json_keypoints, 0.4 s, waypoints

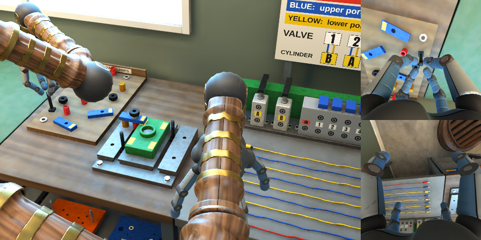R 620 -162 223, 0 0 -100, 0 100 0, 195, tips 0 -110 179, 109 0 179, 0 109 179, -109 0 179. L 296 632 117, -1 0 -100, -96 -28 1, 26, tips 0 22 179, 23 0 179, -1 -23 178, -23 0 179. Base. Camera 328 -757 952, 25 75 -61, 94 -34 -3
{"right": {"points": [620.7, -161.5, 342.8, 620.4, -269.3, 222.8, 620.5, -53.9, 222.7], "thumb": [0.0, -109.6, 178.9], "index": [109.4, 0.0, 179.0], "middle": [0.0, 109.4, 179.0], "ring": [-109.4, 0.0, 179.0]}, "left": {"points": [296.5, 632.0, 236.6, 273.8, 625.3, 116.8, 317.9, 638.1, 116.5], "thumb": [0.0, 22.4, 178.5], "index": [23.1, 0.0, 179.1], "middle": [-0.5, -23.1, 178.4], "ring": [-22.5, -0.1, 178.9]}, "base": [0.0, 0.0, 0.000]}

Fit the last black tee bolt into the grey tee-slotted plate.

{"right": {"points": [620.5, -161.6, 342.8, 620.3, -269.3, 222.8, 620.4, -53.9, 222.8]}, "left": {"points": [296.7, 632.7, 213.4, 274.0, 626.2, 93.5, 318.2, 639.1, 93.3], "thumb": [0.0, 21.9, 178.5], "index": [23.2, 0.0, 179.2], "middle": [-0.5, -23.0, 178.4], "ring": [-22.4, -0.1, 178.9]}}
